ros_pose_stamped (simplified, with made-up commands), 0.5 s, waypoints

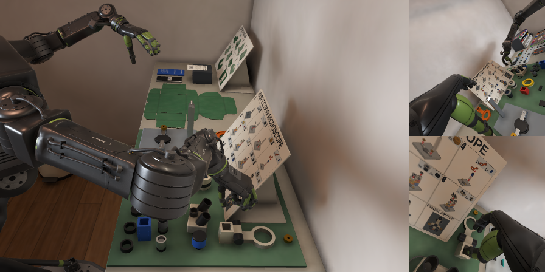R 467 -404 130, -1 0 -100, 74 -67 -1, 41, tips 15 19 125, 23 75 125, 7 74 126, -10 40 66, -21 39 59. L 549 217 345, 13 -49 -86, -23 83 -50, 96, tips 15 12 123, 21 -106 124, 4 -106 125, -13 -107 122, -28 -104 102. Base. Camera -50 -845 778, 56 63 -54, 77 -63 6
right_pose: {position: {x: 0.4675, y: -0.4038, z: 0.1304}, orientation: {x: -0.915, y: -0.404, z: 0.003, w: 0.003}}
right_gripper: {position: 0.0406}
right_thumb: {thumb_x: 0.0146, thumb_y: 0.0189, thumb_z: 0.1245}
right_index: {index_x: 0.0233, index_y: 0.0747, index_z: 0.1253}
right_middle: {middle_x: 0.0068, middle_y: 0.0742, middle_z: 0.1255}
right_ring: {ring_x: -0.0100, ring_y: 0.0403, ring_z: 0.0660}
right_little: {little_x: -0.0215, little_y: 0.0387, little_z: 0.0593}
left_pose: {position: {x: 0.5495, y: 0.2169, z: 0.3450}, orientation: {x: -0.131, y: 0.956, z: -0.259, w: 0.034}}
left_gripper: {position: 0.0960}
left_thumb: {thumb_x: 0.0151, thumb_y: 0.0120, thumb_z: 0.1231}
left_index: {index_x: 0.0211, index_y: -0.1057, index_z: 0.1242}
left_middle: {middle_x: 0.0040, middle_y: -0.1062, middle_z: 0.1253}
left_ring: {ring_x: -0.0125, ring_y: -0.1069, ring_z: 0.1215}
left_little: {little_x: -0.0281, little_y: -0.1044, little_z: 0.1022}
base: {forward: 0.0000, left: 0.0000, turn_left: 0.000}

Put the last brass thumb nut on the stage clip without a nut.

right_pose: {position: {x: 0.5634, y: -0.5116, z: 0.0781}, orientation: {x: -0.781, y: -0.625, z: 0.005, w: 0.005}}
right_gripper: {position: 0.0408}
right_thumb: {thumb_x: 0.0143, thumb_y: 0.0189, thumb_z: 0.1248}
right_middle: {middle_x: 0.0066, middle_y: 0.0739, middle_z: 0.1255}
right_ring: {ring_x: -0.0100, ring_y: 0.0405, ring_z: 0.0658}
right_little: {little_x: -0.0212, little_y: 0.0386, little_z: 0.0592}
left_pose: {position: {x: 0.5502, y: 0.2164, z: 0.3454}, orientation: {x: -0.131, y: 0.956, z: -0.259, w: 0.034}}
base: {forward: 0.0000, left: 0.0001, turn_left: 0.000}
